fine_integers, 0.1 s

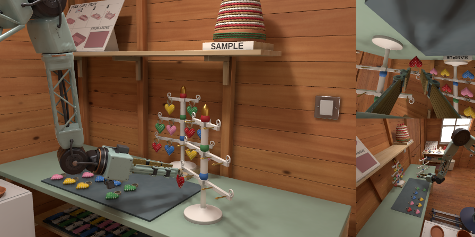R 969 -62 127, 85 -45 -26, 47 88 3, 36. Base. Camera 81 -736 510, 80 57 -17, 58 -81 1
96893,-6205,12681,4732,17849,-3186,3638,0,0,0

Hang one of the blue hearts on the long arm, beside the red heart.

94331,-4284,12981,4750,18367,-2920,3638,3,0,0
